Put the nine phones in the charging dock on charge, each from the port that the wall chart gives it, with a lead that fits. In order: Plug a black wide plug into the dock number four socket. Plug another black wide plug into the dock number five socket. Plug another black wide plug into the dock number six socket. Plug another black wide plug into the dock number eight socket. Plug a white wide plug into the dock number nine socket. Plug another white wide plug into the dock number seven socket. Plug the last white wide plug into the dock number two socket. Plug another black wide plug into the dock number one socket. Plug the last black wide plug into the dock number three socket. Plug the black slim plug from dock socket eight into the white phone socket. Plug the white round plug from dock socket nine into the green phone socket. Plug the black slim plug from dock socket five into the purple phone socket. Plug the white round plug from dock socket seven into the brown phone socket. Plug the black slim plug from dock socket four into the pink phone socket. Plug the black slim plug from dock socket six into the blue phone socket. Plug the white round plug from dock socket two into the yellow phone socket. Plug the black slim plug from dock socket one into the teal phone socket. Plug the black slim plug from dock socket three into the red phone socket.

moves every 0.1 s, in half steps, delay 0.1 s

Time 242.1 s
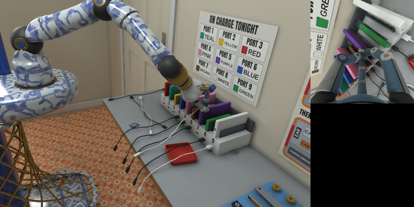C528 R555608452563570533437571469006t500498643i514507646m487506646e458523472

Rt500501500i500500499m501500500
Rt500499500i501501500m499501500
Rt500498500i501501500m499501500
R500502500t500497500i501501500m498501500
Rt500496500i502502500m498502500
R500500500t500488502i504503500m496503500
Rt500487502m497503500
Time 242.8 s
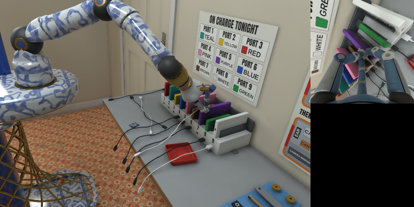C528 R555608452563570533437571469013t500494643i517508646m484508646e458523472

Rt500490502i501502500m499501500
Ri498500501m502500501
Rt500498501
R499500498m501500500
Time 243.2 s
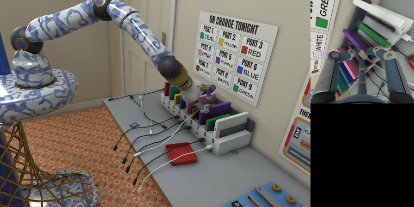C528 R555608452563570533437571469024t500482646i518510646m482510647e458523472

R497500497t500503501i497498500m504498500
Ri495498500m505497500
Rt500505500i495498500
Rt500505500i499500500m501499500
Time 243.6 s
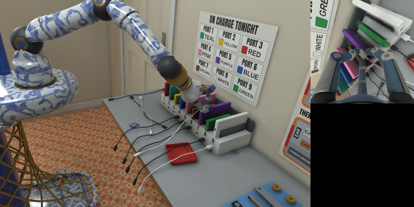C528 R555608452563570533437571469017t500484647i515509647m486508647e458523472

Rt500505500m501500499
Rt500505500
Rt500505500
Rt500505499
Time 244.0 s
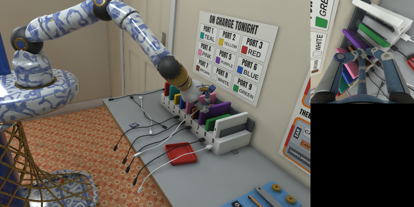C528 R555608452563570533437571469014t500490647i516509647m485508647e458523472

Rt500501499i497498499m503499499
Rt500503497i492495496m508496496
Rt500507496i488493494m512493494
Rt500508496i486493493m514493493
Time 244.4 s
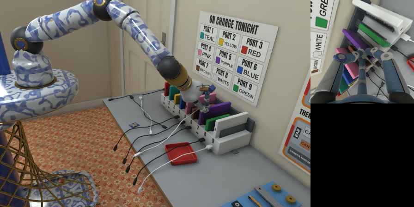C528 R555608452563570533437571469010t500493645i515507647m487507646e458523472

Ri486495493
hold
hold
Rm513495493
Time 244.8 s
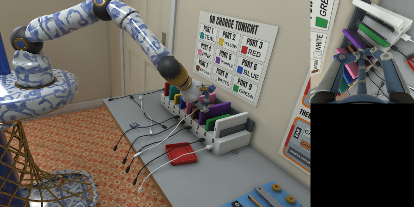C528 R555608452563570533437571469008t500495645i514507646m487506646e458523472

R500498500
R500494500
R500490500
R500484500t500505497i486496493m514495493
